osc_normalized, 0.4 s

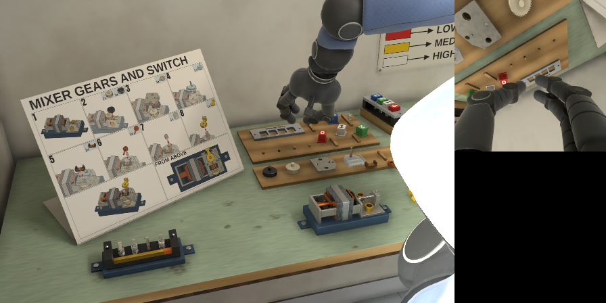R 386 -789 105, 31 -51 -80, 94 6 32, 13, tips 0 -19 177, 15 17 179, -15 17 178. Base. Camera 184 333 662, 29 -82 -50, -95 -31 -5

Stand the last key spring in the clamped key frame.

[-0.216, -0.452, -0.001, 0.486, -0.133, -0.470, 0.82, 0.000, 0.000, 0.000, 0.000, 0.000, 0.000, 0.000, 0.000, 0.000, 0.000, 0.000, 0.000]
